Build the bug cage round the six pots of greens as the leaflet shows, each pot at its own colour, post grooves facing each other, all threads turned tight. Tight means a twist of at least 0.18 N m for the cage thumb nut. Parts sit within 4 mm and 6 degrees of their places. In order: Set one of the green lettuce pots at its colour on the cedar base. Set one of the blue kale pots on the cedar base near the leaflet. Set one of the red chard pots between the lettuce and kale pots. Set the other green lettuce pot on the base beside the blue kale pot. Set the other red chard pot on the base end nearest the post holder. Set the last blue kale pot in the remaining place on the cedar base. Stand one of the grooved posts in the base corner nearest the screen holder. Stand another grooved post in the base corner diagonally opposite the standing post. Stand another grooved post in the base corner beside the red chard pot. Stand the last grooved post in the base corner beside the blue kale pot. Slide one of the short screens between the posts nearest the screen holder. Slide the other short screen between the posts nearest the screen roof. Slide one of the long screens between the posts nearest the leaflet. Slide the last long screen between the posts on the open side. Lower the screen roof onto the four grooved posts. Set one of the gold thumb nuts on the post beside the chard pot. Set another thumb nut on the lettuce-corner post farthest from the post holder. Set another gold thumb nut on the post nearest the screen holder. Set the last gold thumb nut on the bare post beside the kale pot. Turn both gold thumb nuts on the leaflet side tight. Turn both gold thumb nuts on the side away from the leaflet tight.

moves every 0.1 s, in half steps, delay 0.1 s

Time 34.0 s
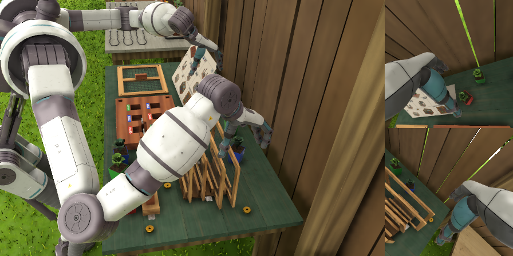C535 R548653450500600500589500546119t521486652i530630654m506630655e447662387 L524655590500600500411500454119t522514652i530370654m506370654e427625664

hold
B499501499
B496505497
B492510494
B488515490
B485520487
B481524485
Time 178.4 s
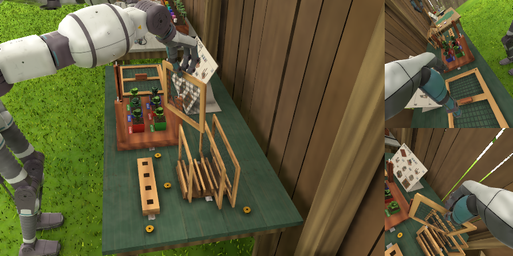C535 R499621512506600504574492567003t522547653i534570654m509570654e389580421 L428663705500600500463500593119t522514652i530370654m506370654e313619721

R458490551502462501500
R458490551500462503500
R459492549500460503500e517500517
R459492549500460500500
R457492548500462500500
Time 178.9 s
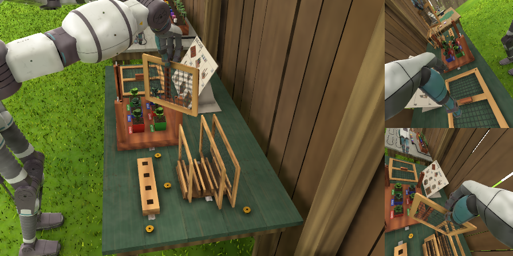C535 R487618526504600506544493589003t522547653i534570654m509570654e392582424 L427663705500600500463500593119t522514652i530370654m506370654e313619721

R457492548500462503500
R456492550500462503500
R458492551502462501500
R459492549500462500500e528500530
R459490549499462502500e530498534
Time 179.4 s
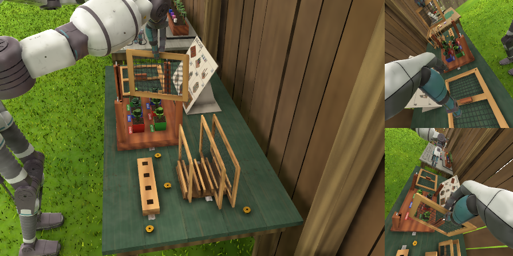C535 R475615539501600507510493599003t522547653i534570654m509570654e398583430 L428663705500600500463500593119t522514652i530370654m506370654e313619721

R460494548500464503500e528502536
R465500541502468501500
R479504525500480500500
hold
hold
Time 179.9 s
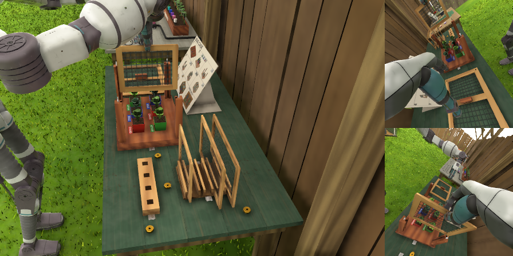C535 R466615550499600507480493598003t522547653i534570654m509570654e404584438 L427663705500600500463500593119t522514652i530370654m506370654e313619721

hold
R496512499497498500500
R493526500493498500500
R497532500
R500528500497500498500
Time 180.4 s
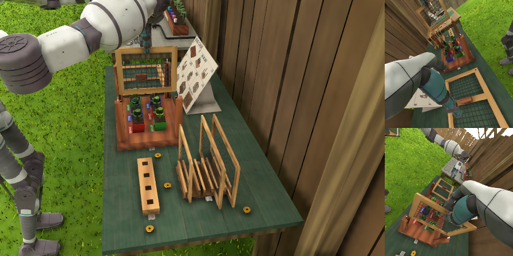C535 R465617550499600504479495598003t522547653i534570654m509570654e404584438 L427663705500600500463500593119t522514652i530370654m506370654e313619721

R498518499498500499500
R498506499
hold
hold
R502502501
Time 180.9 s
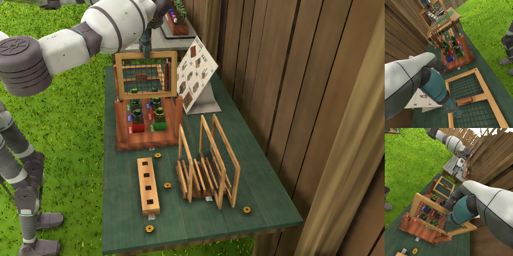C535 R465621549499600503479497598003t522547653i534570654m509570654e404586438 L428663705500600500463500593119t522514652i530370654m506370654e313619721

hold
R502500501
hold
R500500500
hold
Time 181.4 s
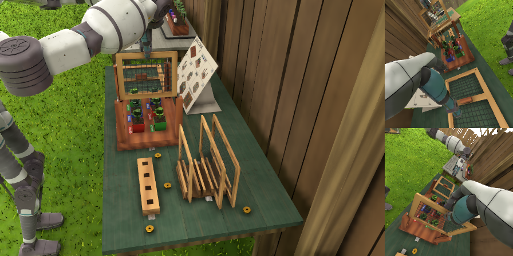C535 R465622550499600503479497598003t522547653i534570654m509570654e404586439 L428663705500600500463500593119t522514652i530370654m506370654e313619721

hold
R500506500
R500512500
R500516500
R500514500
R500516500e498500499
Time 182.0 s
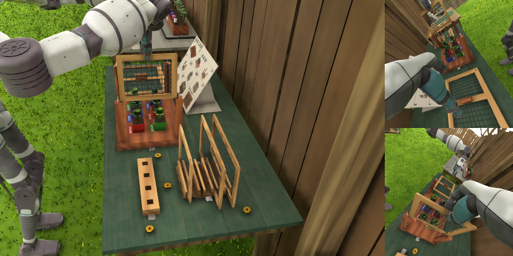C535 R465624550499600503479497598003t522547653i534570654m509570654e404587439 L428663705500600500463500593119t522514652i530370654m506370654e313619721

R500516500
hold
hold
hold
hold
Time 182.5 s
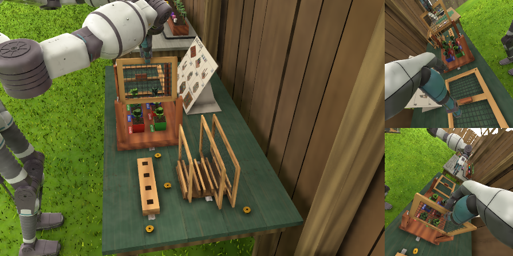C535 R466627550499600503479497598003t522547653i534570654m509570654e404588438 L428663705500600500463500593119t522514652i530370654m506370654e313619721

R500528500
R500560500
R500582500e495530496
R501584498e495528496
R500588500e494532498
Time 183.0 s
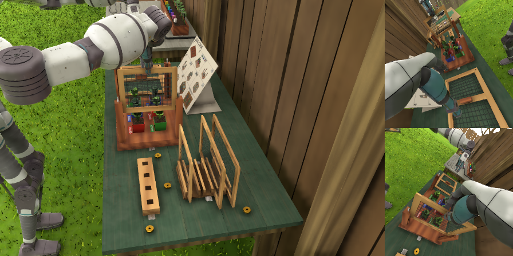C535 R465640550499600503479497598003t522547653i534570654m509570654e403592438 L428663705500600500463500593119t522514652i530370654m506370654e313619721

R500588500e493534502
R500588500e495534504
R500588500e495534504
R498582499e495532504
R500560500500500497500
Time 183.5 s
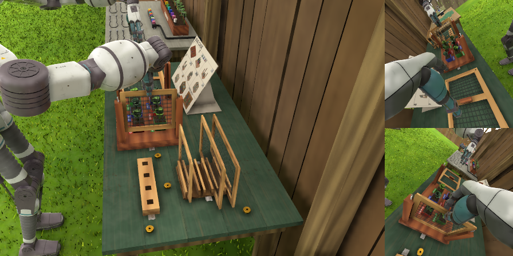C535 R465665550499600503479497598003t522547653i534570654m509570654e402601439 L427663705500600500463500593119t522514652i530370654m506370654e313619721

R500544500
R498536499
R500518500
hold
R500502500
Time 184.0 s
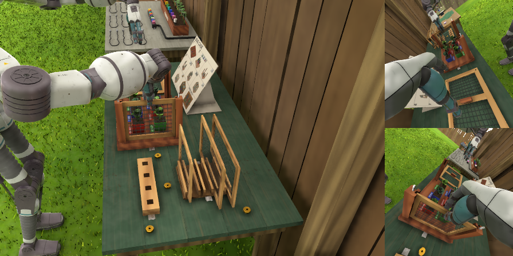C535 R465674550500600503479497598003t522547653i534570654m509570654e401606440 L427663705500600500463500593119t522514652i530370654m506370654e313619721

hold
Rt502514495i498493498m500493497
Rt501505499i499498499m500497499
Rt500499500i500501500m500501500
hold
Ri500501500m500501500
Rt500499500i500501500m500501500
Rt500497500i500503500m500503500
Rt500493500i500506500m500506500
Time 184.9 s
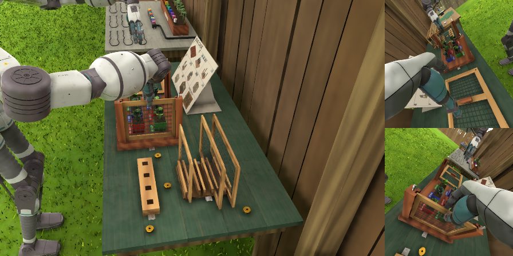C535 R465674550500600503478497598007t521545654i534572654m509572655e401606440 L428663705500600500463500593119t522514652i530370654m506370654e313619721

Ri500505500m500505500
Rt500497500m500502500
Ri500499501
hold
Ri500499500
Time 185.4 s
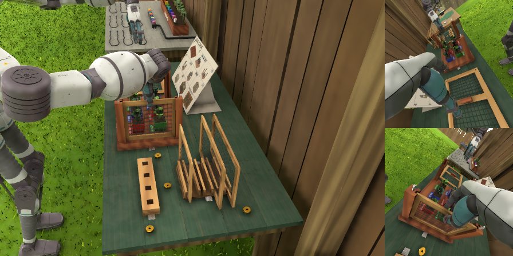C535 R465674550500600503479497598018t521539654i534578655m509577655e401606440 L428663705500600500463500593119t522514652i530370654m506370654e313619721

hold
hold
R501474498
R505448494500504500500t500501500i500499500m500499500
R516442475500520500500
R528456451500538500500e473468455
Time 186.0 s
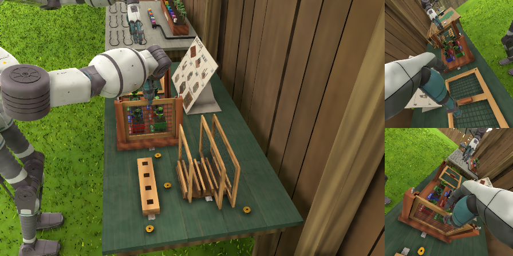C535 R466668549501600503480497598017t521539654i534576655m509577655e401604439 L428663705500600500463500593119t522514652i530370654m506370654e313619721

R538480434500548500500e465472447
R546498427501552498500e461480449
R546512427503554500500
R548508428501556498500
R548512428501556498500
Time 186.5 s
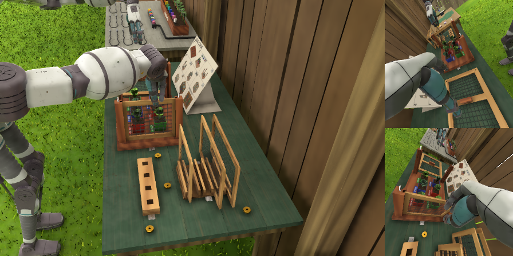C535 R476663533502600503523497597016t521540654i534576655m509576655e392598427 L427663705500600500463500593119t522514652i530370654m506370654e313619721

R545512429501556498500
R546512427501556498500
R547510425500556497500e478486476
R546512427501556498500e481488481
R548512428501556498500e485494487
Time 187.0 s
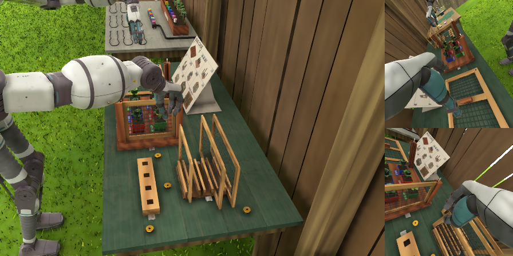C535 R489666513504600503569495572016t521540654i534576655m509576655e385595419 L427663705500600500463500593119t522514652i530370654m506370654e313619721

R548510428500556497500
R545512429500554497500
R541512438501548498500
R534510450500540500500
R520506470498524499500
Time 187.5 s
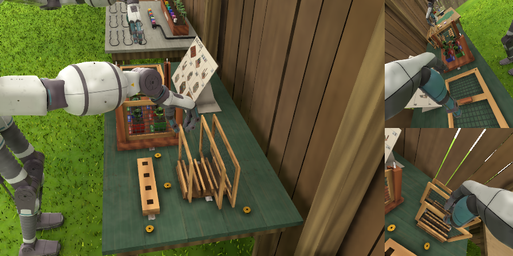C535 R502668494506600503595493530016t521540654i534576655m509576655e382595417 L427663705500600500463500593119t522514652i530370654m506370654e313619721

hold
hold
hold
hold
hold
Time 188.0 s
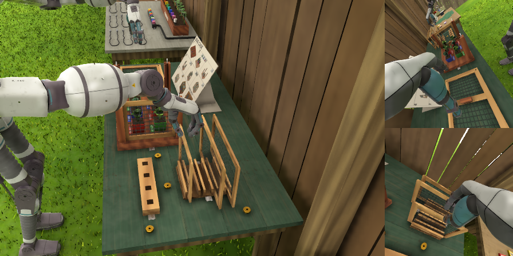C535 R504669490507600502598493520016t521540654i534576655m509576655e382596417 L427663705500600500463500593119t522514652i530370654m506370654e313619721

R502502501
hold
hold
hold
R500516500
R501534498
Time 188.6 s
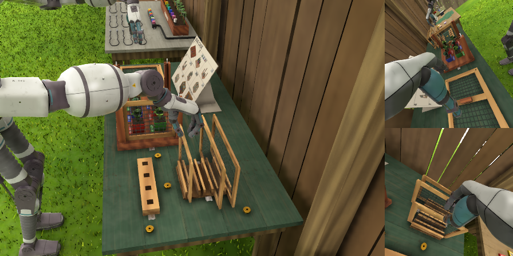C535 R504669491507600501598493520016t521540654i534576655m509576655e383596417 L428663705500600500463500593119t522514652i530370654m506370654e313619721

R501542498
R503536500
R502528501
R499526502
hold
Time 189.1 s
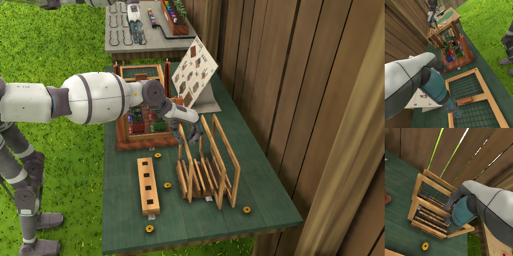C535 R505678491507600501598493520016t521540654i534576655m509576655e383599419 L428663705500600500463500593119t522514652i530370654m506370654e313619721

R500504500
hold
Rt500503500i500498500m500498500
Rt500506500i500495500m500495500
Rt500506500i500495500m500495500
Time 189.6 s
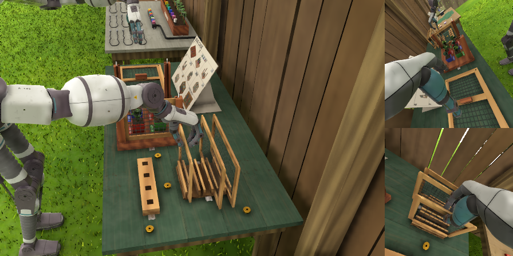C535 R504680491507600501598493521013t521541654i534575655m509575655e383600419 L427663705500600500463500593119t522514652i530370654m506370654e313619721

Rt500506500i500495500m500495500
Rt500501500i500495500m500495500
Rt500505498i499498499m500498499
Rt501513495i499496497m500496497
Rt502520493i498494497m499494496
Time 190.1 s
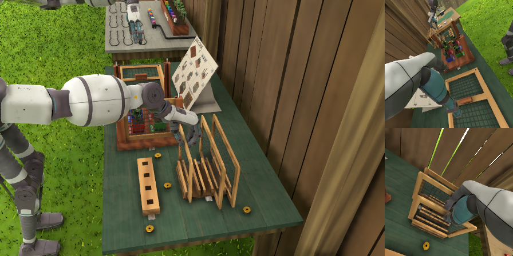C535 R504680491507600501598493520005t521545654i534570655m509570655e383600419 L427663705500600500463500593119t522514652i530370654m506370654e313619721

Rt502520493i498492497m499492496
Rt502518494i498491497
hold
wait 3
R501498498
hold
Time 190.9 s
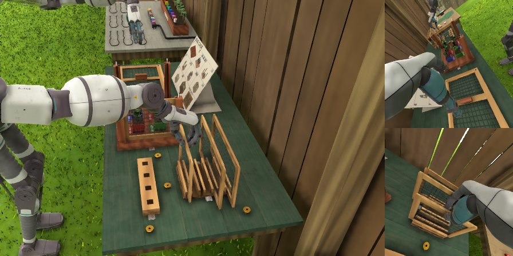C535 R504680491507600501598493521003t521547653i533570654m509571654e383600419 L428663705500600500463500593119t522514652i530370654m506370654e313619721

hold
hold
R500480500e500484497
R499458502
R497440508500498500500
R490438517500494503500
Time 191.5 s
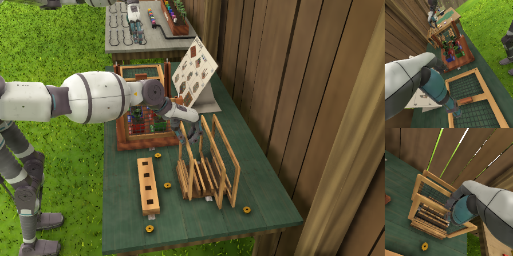C535 R505675490507600501598492520003t521547653i533570654m509571654e383597418 L428662705500600500463500593119t522514652i530370654m506370654e313619721

R488422531500490500500
R484412545500486500500
R479410552500484500500
R478412553500482500500e509470502
R478410553502482501500e512468504
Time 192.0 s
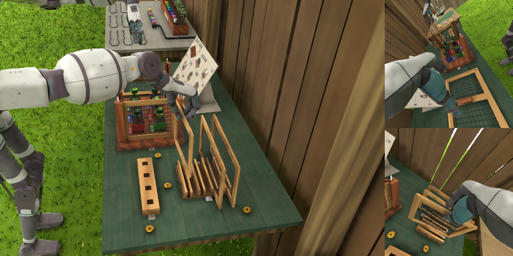C535 R501655500507600502595493530003t521547653i533570654m509571654e383592417 L428663705500600500463500593119t522514652i530370654m506370654e313619721

R480410555500482503500e514474508
R479410556499482502500e516476512
R479410556500482500500e517474515
R476414559502482501500e520476517
R477420562502482501500e525478521
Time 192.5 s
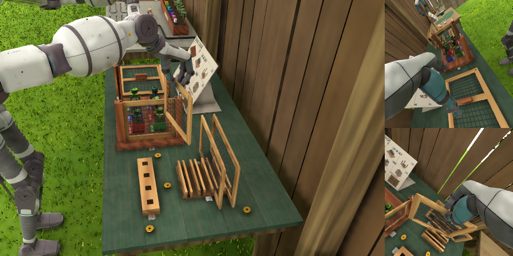C535 R495630514507600503589493546003t521547653i533570654m509571654e387584419 L428663705500600500463500593119t522514652i530370654m506370654e313619721

R471440573499478502500e528484526
R467454585500472500500e532488531
R466468594502470501500e534492535
R463482597502470501500e538498540
R462484599500470500500e538500543
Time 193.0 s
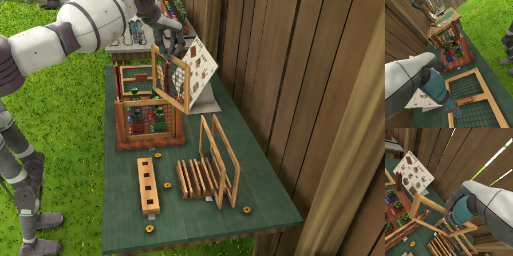C535 R487615536505600504576493564003t521547653i533570654m509571654e394580426 L427663705500600500463500593119t522514652i530370654m506370654e313619721

R461484598500470500500e538498546
R461486598502470501500e539498548
R462486596502470501500e539500551
R463488597502468501500e540502557
R462494599502468501500e539504561
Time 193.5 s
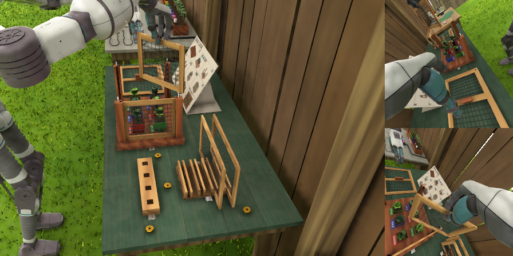C535 R476611562504600505555493583003t521547653i533570654m509571654e405580439 L427663705500600500463500593119t522514652i530370654m506370654e313619721

R462500599500470500500e539506566
R462502599501470498500e538506567
R462504599503470500500e537508572
R462504599502470501500e534508575
R462504599500470500500e532508581
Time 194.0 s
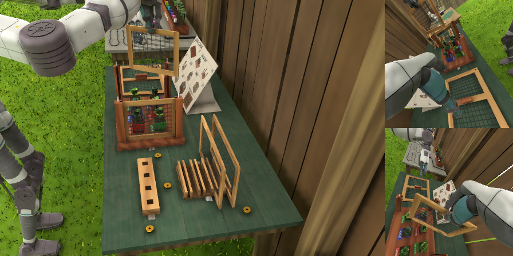C535 R465611590502600506528493596003t521547653i533570654m509571654e416581458 L427663705500600500463499593119t522514652i530370654m506370654e313619721

R461504598500468500500e530508584
R461506598502468501500e528510587
R462504599503470500500
R462504599503470500500
R463506594500472500500
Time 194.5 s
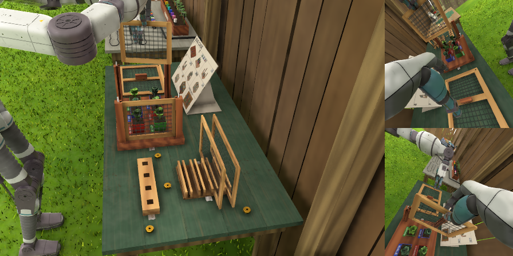C535 R455612617500600507499493600003t521547653i533570654m509571654e424583481 L428663705500600501463499593119t522514652i530370654m506370654e313619721

R469514579500476500500e511506583
R476516559501482498500
R488510531501490498500
hold
hold
